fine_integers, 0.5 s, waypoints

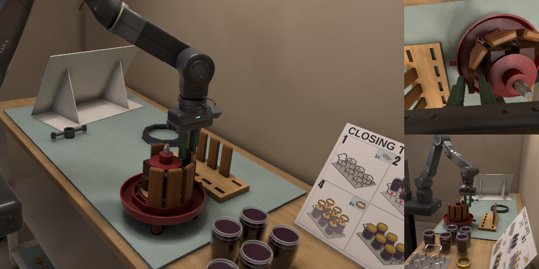R 526 -288 165, 0 0 -100, -100 0 0, 22. Base. Camera -44 -929 600, 63 66 -40, 75 -66 10
52647,-28788,16531,-22204,22184,2,2182,0,0,0

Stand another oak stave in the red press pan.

56195,-28180,20679,-22229,22206,13,2182,12,-13,-4
